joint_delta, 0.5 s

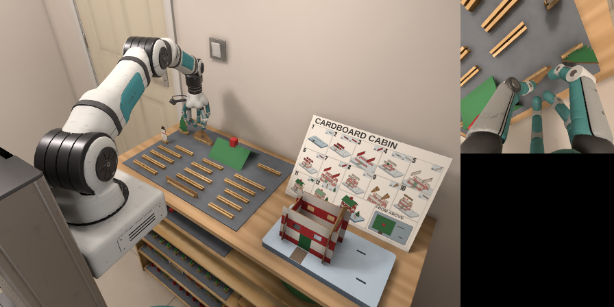R joints -22 69 50 0 61 26, 729 265 902, 0 0 -100, 100 -7 0, 19, tips 0 -16 147, 41 -13 147, 11 15 146, -11 14 147, -41 -13 147. Torso joints 760. Base. Camera -161 -499 1577, 67 45 -59, 55 -84 -1

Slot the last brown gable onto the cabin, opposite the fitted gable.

R500512492506494498501t500500500i500500500m500500500r500500500l500500500 B500500500
